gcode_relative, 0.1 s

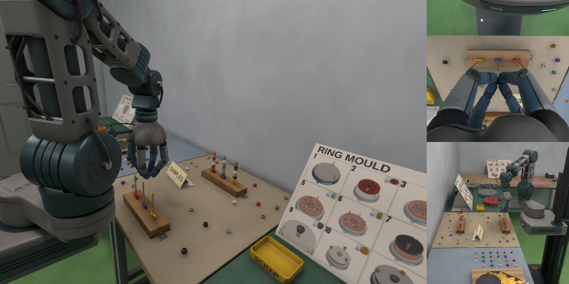R 316 -12 149, 0 0 -100, 71 71 0, 11, tips 0 -14 157, 15 0 157, 0 16 157, -15 0 157. Base. Camera 79 -560 442, 64 71 -31, 76 -65 7

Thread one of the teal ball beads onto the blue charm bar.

G91 G1 X-5.2 Y-0.3 Z-1.6 A0.0 B0.0 C0.0 S0.0
